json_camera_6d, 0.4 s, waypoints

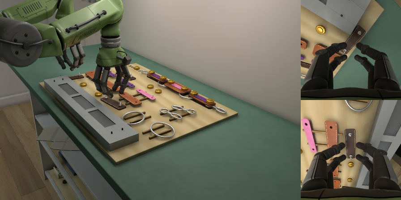R -123 -31 942, -2 90 44, -72 29 -63, 26, tips 18 -21 147, 18 21 146, -18 21 146, -18 -21 147. L -314 -137 1143, -1 89 46, -91 -20 36, 22, tips 18 20 146, 18 -18 146, -18 -17 146, -18 18 146. Base. Camera 442, 2 -90 -43
{"right": {"position": [-0.123, -0.031, 0.942], "rotation": [0.695, 0.328, -0.640, -0.719, 0.289, -0.632], "gripper": 0.026, "thumb": [0.018, -0.021, 0.147], "index": [0.018, 0.021, 0.146], "middle": [-0.018, 0.021, 0.146], "ring": [-0.018, -0.021, 0.147]}, "left": {"position": [-0.314, -0.137, 1.143], "rotation": [-0.408, 0.419, -0.811, -0.913, -0.198, 0.357], "gripper": 0.022, "thumb": [0.018, 0.020, 0.146], "index": [0.018, -0.018, 0.146], "middle": [-0.018, -0.017, 0.146], "ring": [-0.018, 0.018, 0.146]}, "base": [0.000, 0.000, 0.000]}

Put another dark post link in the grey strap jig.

{"right": {"position": [-0.123, -0.031, 0.942], "rotation": [0.695, 0.328, -0.640, -0.719, 0.290, -0.632], "gripper": 0.027, "thumb": [0.018, -0.022, 0.147], "index": [0.018, 0.022, 0.147], "middle": [-0.018, 0.022, 0.147], "ring": [-0.018, -0.022, 0.147]}, "left": {"position": [-0.310, -0.136, 1.142], "rotation": [-0.713, 0.303, -0.632, -0.701, -0.327, 0.634], "gripper": 0.027, "thumb": [0.018, 0.022, 0.146], "index": [0.018, -0.021, 0.146], "middle": [-0.018, -0.021, 0.146], "ring": [-0.018, 0.021, 0.146]}, "base": [0.000, 0.000, 0.001]}
